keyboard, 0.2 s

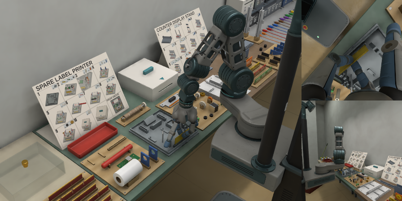R 156 1081 1284, -2 100 2, -73 -2 68, 0, tips 0 -7 157, 109 0 150, 0 9 157, -98 0 156. Base. Camera 1130, 1 58 82, 100 -2 0

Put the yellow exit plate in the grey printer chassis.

> a1 f1
